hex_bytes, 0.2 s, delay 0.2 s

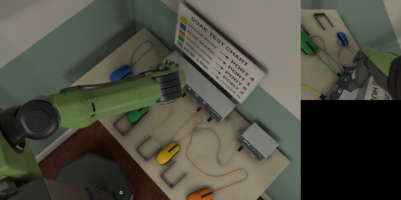R 50 1213 561, 35 93 13, -75 19 64, 29, tips 16 16 107, 16 78 108, 6 43 74, -10 41 66. Base. Camera 1376, -1 94 35, 100 1 0

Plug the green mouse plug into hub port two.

done
